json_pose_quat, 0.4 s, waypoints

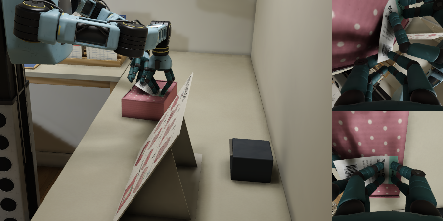R 430 94 88, 2 0 -100, 97 -25 2, 12, tips 19 -15 131, 19 14 130, -19 15 130, -19 -15 131. L 342 115 113, -11 -87 -48, 42 -48 77, 0, tips 19 7 130, 19 -8 131, -19 -7 131, -19 8 131. Base. Camera 414 -1473 655, 2 92 -39, 100 -1 3
{"right": {"position": [0.430, 0.094, 0.088], "rotation": [0.007, 0.790, 0.613, 0.006], "gripper": 0.012, "thumb": [0.019, -0.015, 0.131], "index": [0.019, 0.014, 0.130], "middle": [-0.019, 0.015, 0.130], "ring": [-0.019, -0.015, 0.131]}, "left": {"position": [0.342, 0.115, 0.113], "rotation": [0.484, 0.847, 0.158, -0.155], "gripper": 0.000, "thumb": [0.019, 0.007, 0.130], "index": [0.019, -0.008, 0.131], "middle": [-0.019, -0.007, 0.131], "ring": [-0.019, 0.008, 0.131]}, "base": [0.000, 0.000, 0.000]}

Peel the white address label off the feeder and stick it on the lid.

{"right": {"position": [0.429, 0.094, 0.080], "rotation": [0.001, 0.793, 0.610, 0.002], "gripper": 0.000, "thumb": [0.019, -0.010, 0.129], "index": [0.019, 0.006, 0.127], "middle": [-0.019, 0.008, 0.128], "ring": [-0.019, -0.006, 0.128]}, "left": {"rotation": [0.484, 0.847, 0.158, -0.156], "gripper": 0.021, "thumb": [0.019, 0.017, 0.131], "index": [0.019, -0.021, 0.130], "middle": [-0.019, -0.016, 0.131], "ring": [-0.019, 0.016, 0.131]}}
